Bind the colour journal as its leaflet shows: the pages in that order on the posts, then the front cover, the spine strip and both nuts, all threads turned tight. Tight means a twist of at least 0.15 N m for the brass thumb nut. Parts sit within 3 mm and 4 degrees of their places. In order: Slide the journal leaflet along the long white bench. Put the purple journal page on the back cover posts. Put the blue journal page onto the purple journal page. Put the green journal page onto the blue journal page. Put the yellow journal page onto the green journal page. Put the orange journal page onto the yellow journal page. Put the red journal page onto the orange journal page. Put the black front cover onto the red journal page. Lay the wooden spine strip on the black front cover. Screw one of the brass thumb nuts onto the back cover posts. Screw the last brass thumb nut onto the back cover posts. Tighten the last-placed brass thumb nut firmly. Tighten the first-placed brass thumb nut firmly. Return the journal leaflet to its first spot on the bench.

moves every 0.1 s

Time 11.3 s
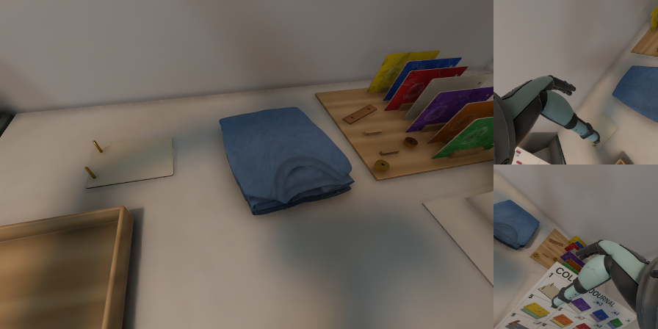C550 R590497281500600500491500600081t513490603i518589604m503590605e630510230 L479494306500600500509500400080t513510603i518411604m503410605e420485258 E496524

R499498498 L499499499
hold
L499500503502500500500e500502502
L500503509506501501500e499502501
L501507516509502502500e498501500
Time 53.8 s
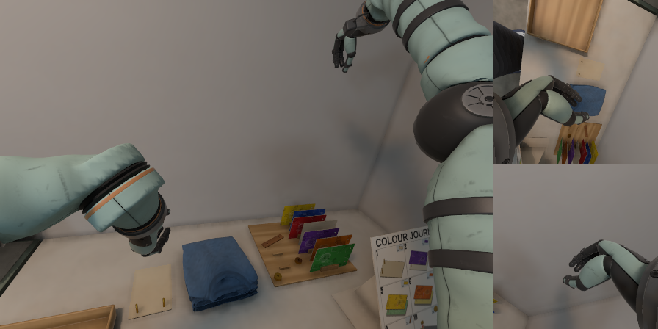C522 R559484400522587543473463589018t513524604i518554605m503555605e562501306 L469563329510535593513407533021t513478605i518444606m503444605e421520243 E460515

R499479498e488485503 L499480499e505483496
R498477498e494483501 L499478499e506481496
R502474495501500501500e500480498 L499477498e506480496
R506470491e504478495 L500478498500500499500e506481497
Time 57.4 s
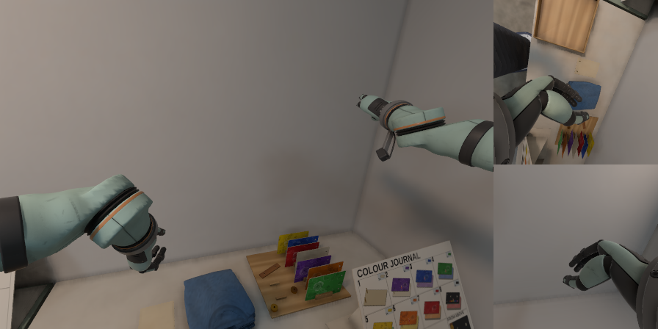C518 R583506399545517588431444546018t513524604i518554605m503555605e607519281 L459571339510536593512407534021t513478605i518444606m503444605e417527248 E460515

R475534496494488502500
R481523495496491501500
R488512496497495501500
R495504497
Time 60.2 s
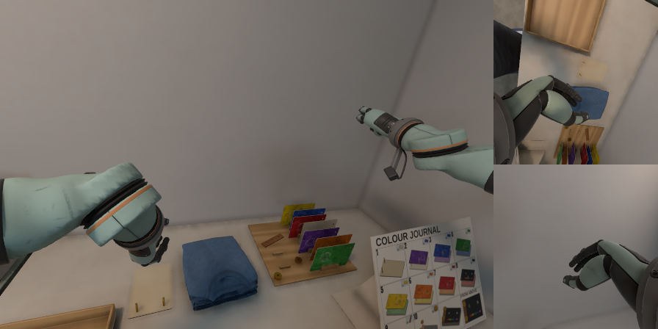C522 R582516388532524592426446540018t513524604i518554605m503555605e615523271 L468570330511536593512407535021t513478605i518444606m503444605e420526244 E460515

R502516497501501500500e505551507 L501516498e496521507
R502512496e505556510 L501513497e496519506
R501506496e502550512 L501505497e497514505
R501500496e501530509 L501499497500500501500e500507503
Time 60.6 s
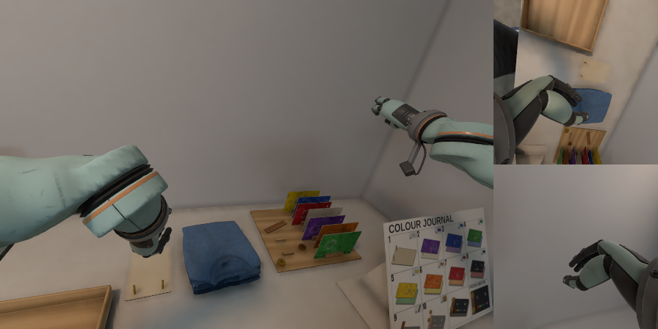C524 R588512382533524591427445540018t513524604i518554605m503555605e621534269 L473565325511536593512407534021t513478605i518444606m503444605e422522241 E460515

Re501510505 Le502501502
hold
hold
R499500499500499500500
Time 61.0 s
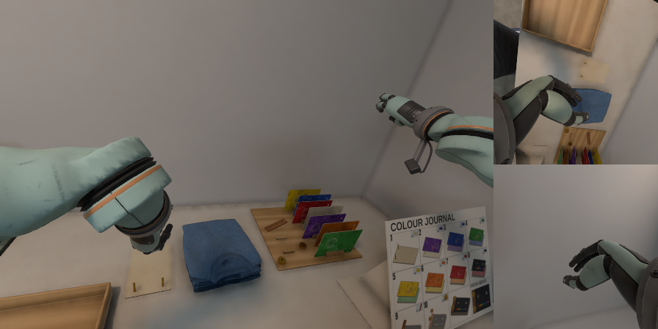C524 R589510381533524591427445540018t513524604i518554605m503555605e622535269 L474563324511536593513407534021t513478605i518444606m503444605e422520241 E460515

R497504502498501499500 L499501501500499497500
R493519508492506497500 L498502504498496491500
R488534513485510495500 L497503507496494485500
R484544517481513494500 L496505510495492480500
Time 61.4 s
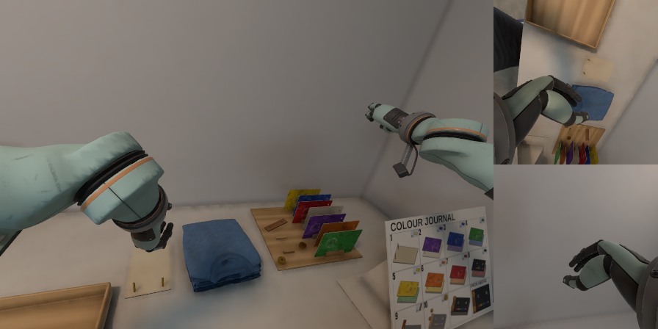C524 R586519384541533585428454552018t513524604i518554605m503555605e620532273 L473564326511537592499407537021t513478605i518444606m503444605e421524242 E460515

R483550518480514493500e487489537 L496505512494491477500
R484554516482515494500 L496505512494491476500
R487556513485514495500 L496505512494491476500
R492557508489513497500 L497505511494490476500
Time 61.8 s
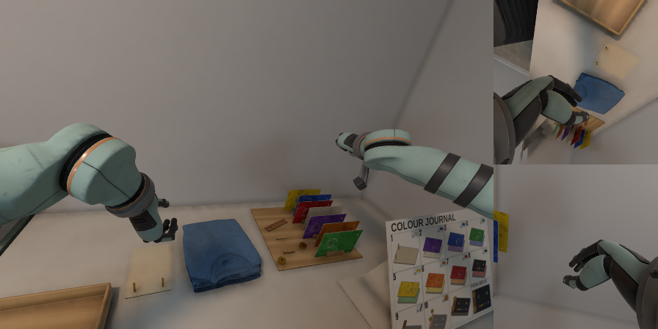C524 R580543391560548564438477575018t513524604i518554605m503555605e614528287 L472567331512542590462418543021t513478605i518444606m503444605e418535243 E460515

R495557503493512501500 L497505511494490477500
R496557500494512506500 L496505511494491477500
R497557500492512509500 L496505511495491476500
R495556503489511510500 L496505511495491477500
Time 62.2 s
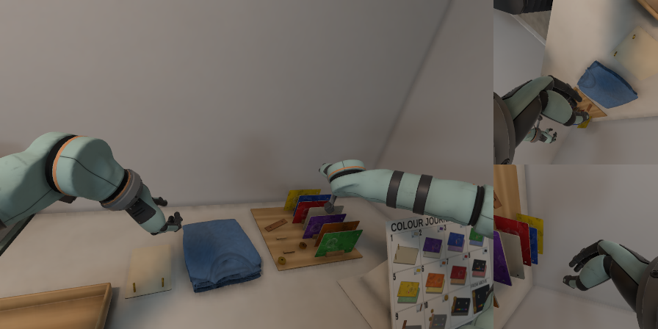C524 R579569392567558546455483588018t513524604i518554605m503555605e608528298 L470570337515545588430442542021t513478605i518444606m503444605e418546245 E460515

R495553505488510510500 L496504511495492479500
R498546504490507508500 L497503508496493483500
R502538503494504505500 L499502504497495488500
R504527501498502502500 L500500500
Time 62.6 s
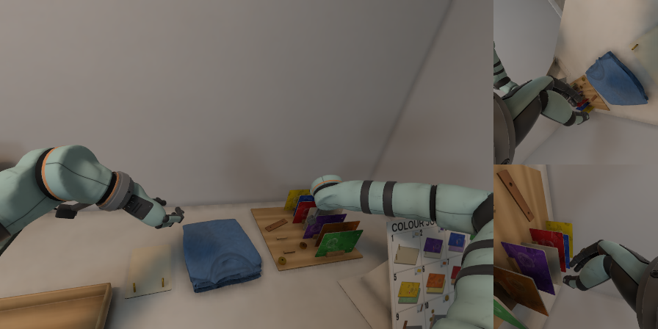C524 R578591394564571529467492594018t513524604i518554605m503555605e602530306 L469572341518547586414466537021t513478605i518444606m503444605e420554245 E460515

R504516499
R502506498 L500498498501500500500
hold
hold
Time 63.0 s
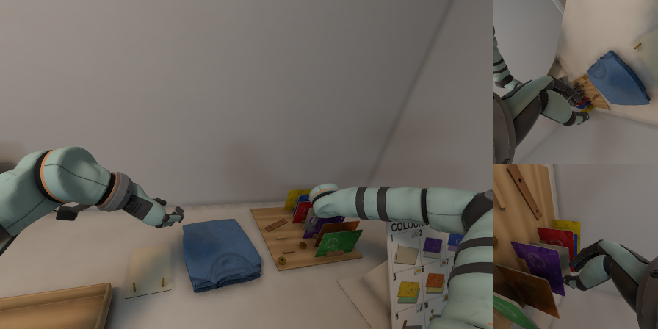C524 R579596394564571528467492594018t513524604i518554605m503555605e601531308 L469572341518547587413466536021t513478605i518444606m503444605e419554245 E460515

hold
hold
R500498499
hold
R500498499
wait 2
R500505500t500504500i500497500m500496500
R502513501499500500500t500505500i500496500m500495500
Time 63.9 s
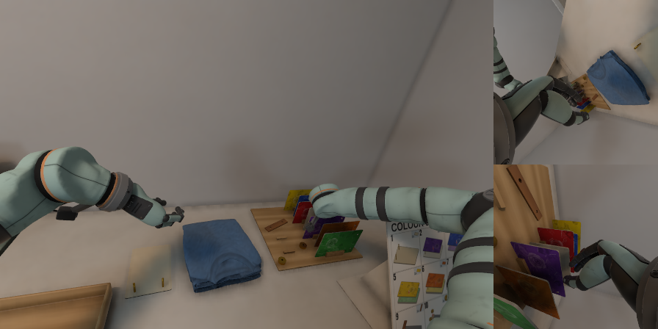C524 R579597395564571528467492594017t513524604i518554605m503554605e600531309 L469572341518547587413466536021t513478605i518444606m503444605e419554245 E460515

R503516501i500495500m500495500
R504516500t500504500i500495500m500495500
R503511499t500504500i500495500m500495500
R501504499t500504500i500495500m500495500
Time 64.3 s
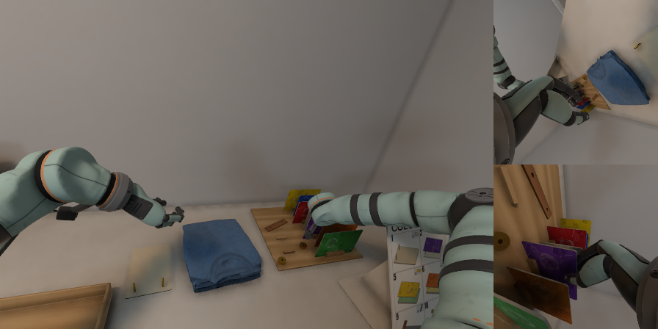C524 R581605395564572528467493594006t513530604i518548605m503548605e599533311 L469572341518547587413466536021t513478605i518444606m503444605e419554245 E460515

R500500498t500504500i500495500m500494500
Rt500504500i500495500
Rt500502500m500499500
R500498499t500504498i499497498m500499498
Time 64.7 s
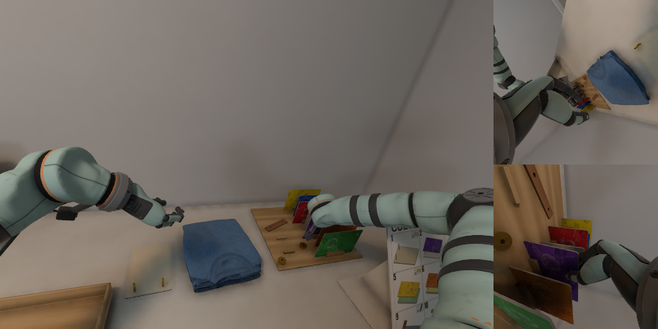C524 R581605395564572528467493594000t513532605i518544606m503544606e599533311 L469572341518547587413466536021t513478605i518444606m503444605e419554245 E460515

Rt501508496i499495497m501497497
Rt501511496i499494497
R500496498 L500496498500500499500
R499489498m500497499 L501485497498499492500
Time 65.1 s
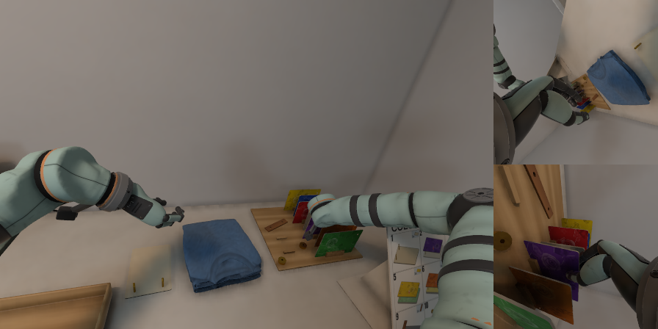C524 R581605395564572528467493594000t513533604i518544605m504544605e599533311 L469572341518547587413467536021t513478605i518444606m503444605e419554245 E460515

R498481498 L502472496496497484500
R495471497 L502462496494497479500
R492462496 L503457496493497475500
R489457496 L503455496493496474500
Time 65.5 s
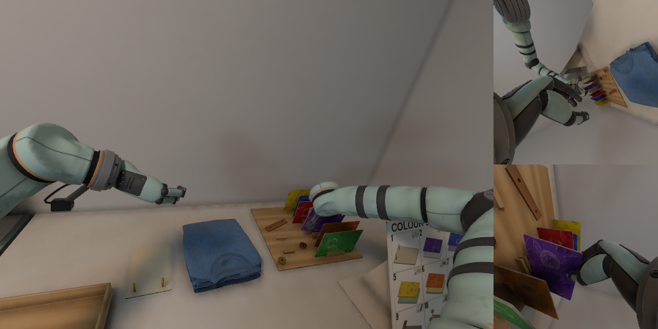C524 R579594395564572528467493594000t513534604i518544605m504544605e601530308 L470557340528547584406497534021t513478605i518444606m503444605e420554245 E460515

R487454496 L503455496493496474500
R485454495501500500500 L504456496493496473500
R484456493502499498500 L504456496493496473500
R478464490505497494500 L503456496494496474500
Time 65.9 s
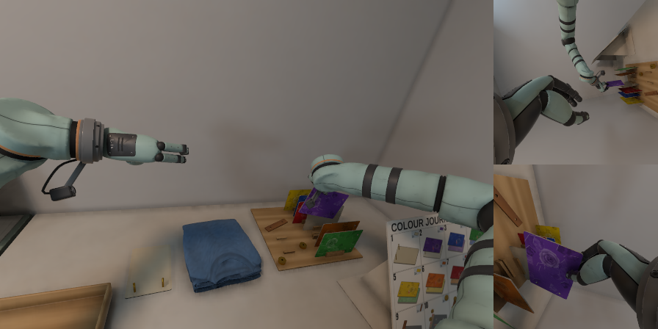C524 R572575393564571529466492594000t513534604i518544605m504544605e603528305 L472538339541542581411537526021t513478605i518444606m503444605e421554246 E460515

R471472487509495490500 L503458496494496475500
R464482485513493485500 L503466496495497479500
R460490483516492481500 L502476497497498485500
R459493482518491479500 L501487498498499492500
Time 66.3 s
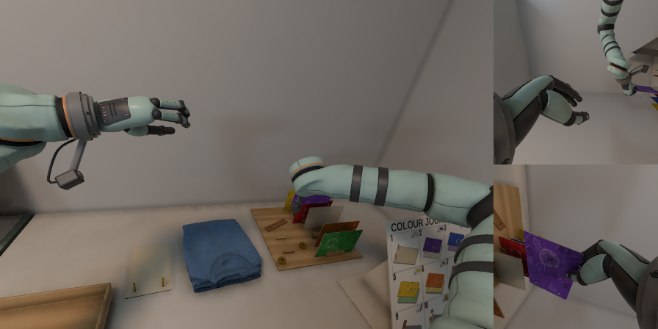C524 R560566388572554545456485589000t513534604i518544605m504544605e599529309 L473524339548536580424562518021t513478605i518444606m503444605e422555247 E460515

R461494482518490479500e478506521
R463495483517490479500
R464494485517489479500
R467496486517489478500
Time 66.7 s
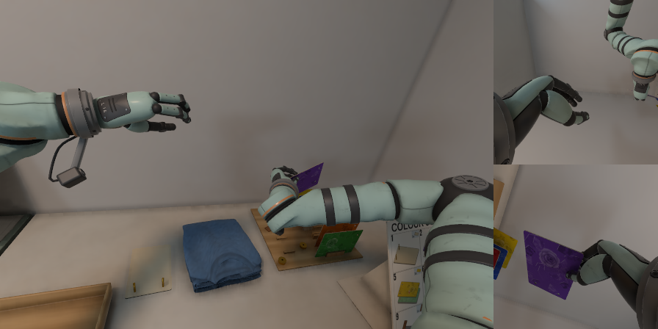C524 R542562381573510567435479573000t513534604i518544605m504544605e591532317 L474522339550534580427566517021t513478605i518444606m503444605e422555247 E460515

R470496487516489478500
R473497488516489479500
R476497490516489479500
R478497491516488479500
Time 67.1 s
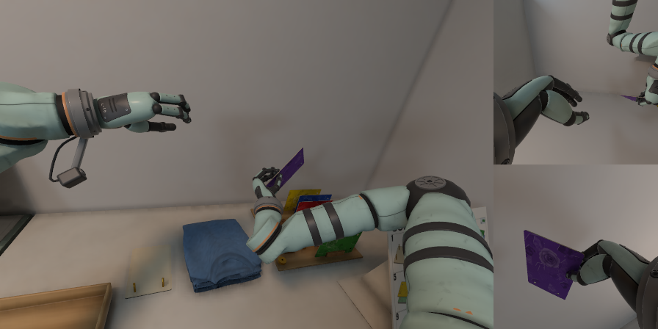C524 R529560376558471576419486556000t513534604i518544605m504544605e585536322 L474523339550534580427566517021t513478605i518444606m503444605e422555247 E460515

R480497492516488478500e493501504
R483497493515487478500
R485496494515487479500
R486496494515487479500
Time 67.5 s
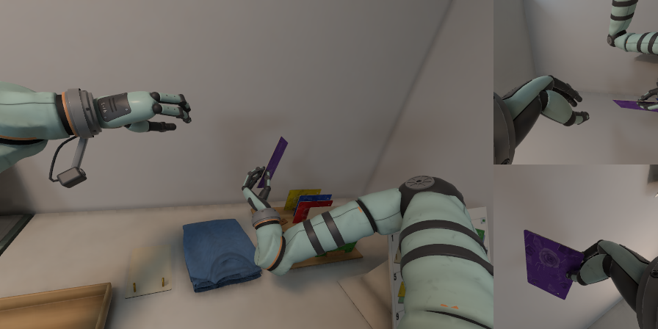C524 R521559373533442575409500540000t513534604i518544605m504544605e585536322 L474522339550534580427566517021t513478605i518444606m503444605e422555247 E460515

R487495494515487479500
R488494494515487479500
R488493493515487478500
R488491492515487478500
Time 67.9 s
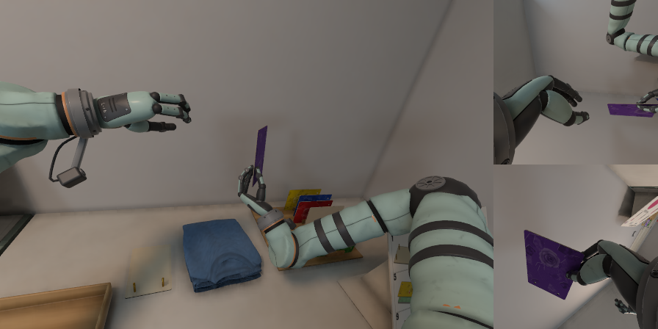C524 R514556370498421561406521525000t513534604i518544605m504544605e588534319 L474522339550534580427566517021t513478605i518444606m503444605e422555247 E460515

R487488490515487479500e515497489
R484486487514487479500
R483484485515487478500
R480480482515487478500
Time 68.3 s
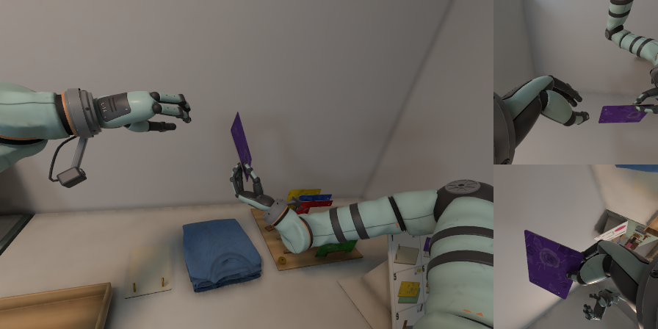C524 R505551364458416534414549514000t513534604i518544605m504544605e595532314 L474522339550534580427566517021t513478605i518444606m503444605e422555247 E460515

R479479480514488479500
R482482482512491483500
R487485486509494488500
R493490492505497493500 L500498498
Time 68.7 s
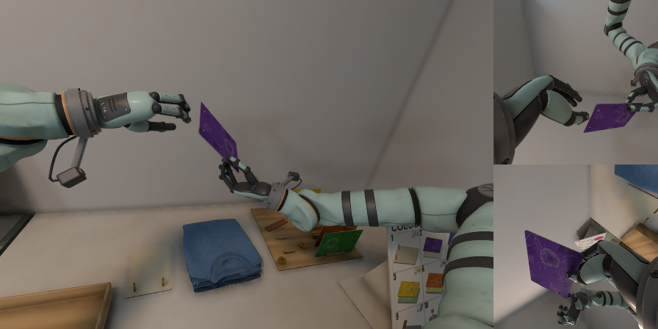C524 R497545356435425512426566513000t513534604i518544605m504544605e599530310 L474522339550534580427566517021t513478605i518444606m503444605e422555247 E460515

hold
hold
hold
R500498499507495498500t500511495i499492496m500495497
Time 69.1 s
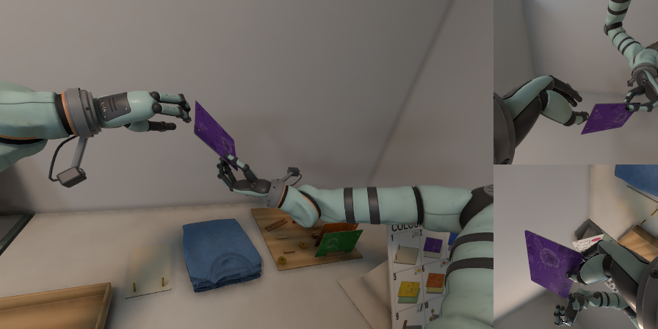C524 R496544355433427511428568514000t513534604i518544605m504544605e599530309 L474522339550534580427566517021t513478605i518444606m503444605e422555247 E460515

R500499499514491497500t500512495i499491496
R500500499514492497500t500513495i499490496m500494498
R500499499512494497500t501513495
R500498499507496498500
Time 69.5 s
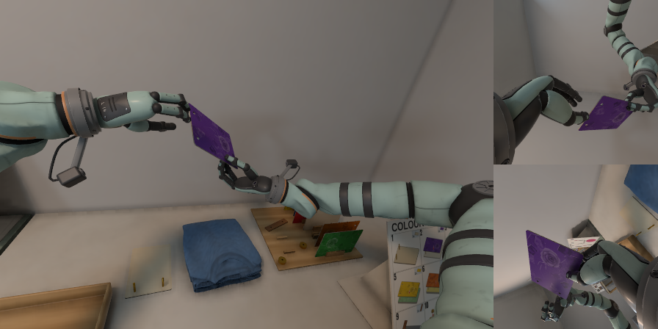C524 R496545355430430489429568519000t513534604i517544605m503543605e597530311 L474522339550534580427566517021t513478605i518444606m503444605e422555246 E460515

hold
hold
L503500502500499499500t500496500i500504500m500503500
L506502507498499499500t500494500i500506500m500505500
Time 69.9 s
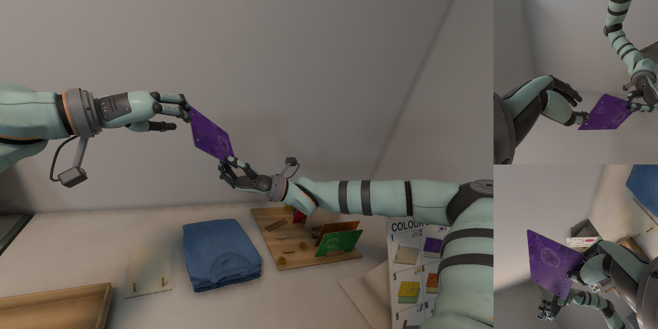C524 R496545355429430486429568519000t513534604i517544605m503543605e597530312 L474523339549534580427566517020t513477605i518444606m503444605e423555247 E460515

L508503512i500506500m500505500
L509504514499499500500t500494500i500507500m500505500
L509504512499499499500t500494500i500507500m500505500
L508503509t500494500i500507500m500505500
